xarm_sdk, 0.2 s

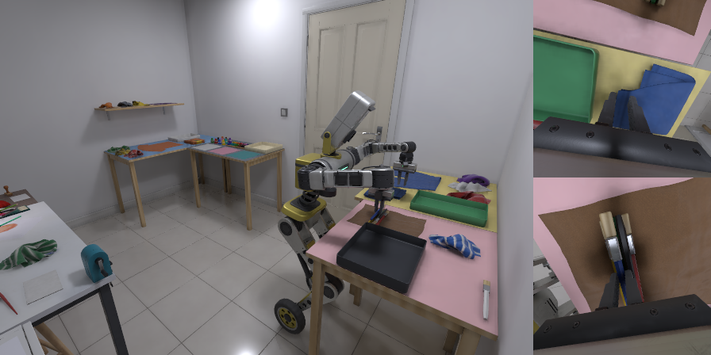R 266 123 805, 0 0 -100, 100 0 0, 13. L 296 393 882, 0 0 -100, -100 0 0, 21. Base. Camera 621 -1159 1429, -62 71 -34, 76 65 -2
right.set_servo_cartesian([266.0, 122.8, 805.0, 179.9, -0.2, 90.0])
right.set_gripper_position(97)
left.set_servo_cartesian([296.0, 392.5, 881.7, 180.0, 0.0, -89.8])
left.set_gripper_position(166)
base.move(0.0, 0.0, 0.0)

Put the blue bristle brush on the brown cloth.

right.set_servo_cartesian([266.0, 122.8, 803.0, 179.9, -0.2, 90.0])
right.set_gripper_position(79)
left.set_servo_cartesian([296.2, 392.8, 881.7, 180.0, 0.0, -89.8])
base.move(0.1, 0.0, 0.0)
